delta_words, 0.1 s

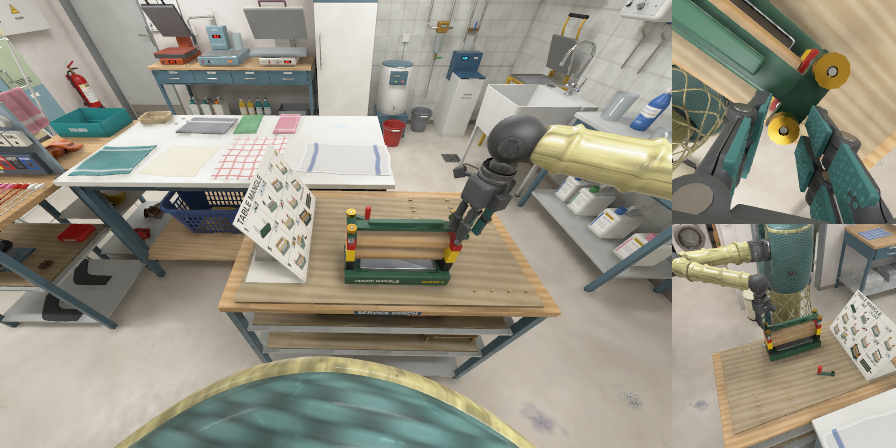R 331 437 426, 0 100 1, 94 0 33, 34. Base. Camera 684, 0 71 70, 100 0 0

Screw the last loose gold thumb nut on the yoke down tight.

R right 0 cw 6 B500500500
